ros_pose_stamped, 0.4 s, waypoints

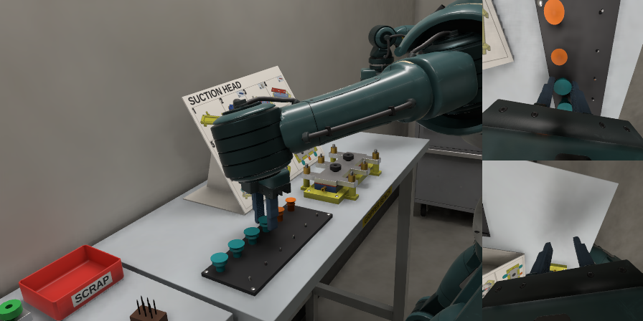R 357 -362 121, 0 1 -100, -91 -41 0, 41. L 385 231 33, 0 0 -100, -95 31 0, 31. Base. Camera -67 893 468, 57 -75 -35, -81 -58 -8
right_pose: {position: {x: 0.3569, y: -0.3617, z: 0.1215}, orientation: {x: -0.840, y: 0.543, z: 0.002, w: 0.003}}
right_gripper: {position: 0.0412}
left_pose: {position: {x: 0.3846, y: 0.2312, z: 0.0329}, orientation: {x: -0.585, y: 0.811, z: 0.002, w: 0.002}}
left_gripper: {position: 0.0306}
base: {forward: 0.0000, left: 0.0000, turn_left: 0.000}

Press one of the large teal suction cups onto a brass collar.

right_pose: {position: {x: 0.3569, y: -0.3617, z: 0.1215}, orientation: {x: -0.839, y: 0.544, z: 0.002, w: 0.003}}
left_pose: {position: {x: 0.3844, y: 0.2237, z: 0.0997}, orientation: {x: -0.585, y: 0.811, z: 0.001, w: 0.002}}
left_gripper: {position: 0.0257}
base: {forward: 0.0000, left: -0.0001, turn_left: 0.000}
